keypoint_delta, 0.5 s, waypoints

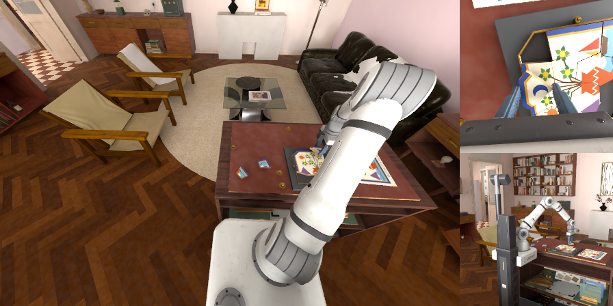R 474 625 521, 1 100 0, -12 0 -99, 54. Base. Head 3 52. Camera 1530, 0 78 62, 100 0 0

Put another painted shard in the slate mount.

R554509484539500477460500525 B500500500
